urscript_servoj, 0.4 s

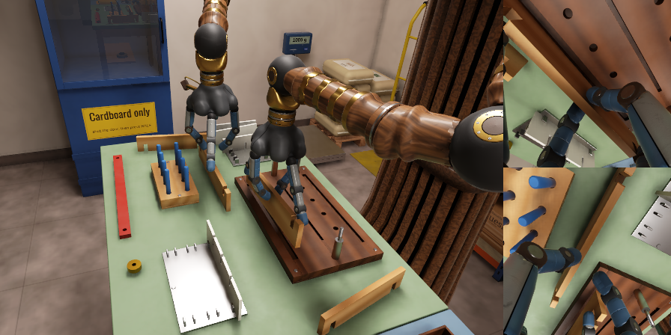R joints 44 76 -115 107 69 -72 -92, 588 -163 968, -1 0 -100, -95 30 1, 28, tips 0 -24 179, 146 0 157, 0 24 179, -146 0 157. L joints 41 56 -109 115 46 -93 87, 508 72 949, 7 8 -99, -99 -13 -8, 5, tips 0 12 177, 121 0 175, 0 -13 178, -128 0 172. Torso joints 544. Base. Camera 829 722 1475, -32 -78 -53, -94 35 5
servoj([0.7655, 1.3320, -2.0023, 1.8735, 1.1998, -1.2517, -1.6119]) # right
rq_move(218) # right
set_thumb([0.000, -0.024, 0.179]) # right
set_index([0.146, 0.000, 0.157]) # right
set_middle([0.000, 0.024, 0.179]) # right
set_ring([-0.146, 0.000, 0.157]) # right
servoj([0.7233, 0.9739, -1.9025, 2.0135, 0.8094, -1.6315, 1.5241]) # left
rq_move(249) # left
set_thumb([0.000, 0.012, 0.177]) # left
set_index([0.121, 0.000, 0.175]) # left
set_middle([0.000, -0.013, 0.178]) # left
set_ring([-0.128, 0.000, 0.172]) # left
set_torso([0.544])
set_base([0.000, 0.000, 0.0000])

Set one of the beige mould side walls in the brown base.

servoj([0.7403, 1.3161, -2.0332, 1.8361, 1.1787, -1.2126, -1.7389]) # right
set_index([0.146, 0.000, 0.158]) # right
set_ring([-0.146, 0.000, 0.158]) # right
servoj([0.7239, 0.9741, -1.9024, 2.0151, 0.8094, -1.6320, 1.5247]) # left
rq_move(255) # left
set_thumb([0.000, -0.016, 0.156]) # left
set_index([0.120, 0.000, 0.176]) # left
set_middle([0.000, 0.029, 0.143]) # left
set_ring([-0.130, 0.000, 0.171]) # left
set_base([0.000, 0.000, 0.0002])
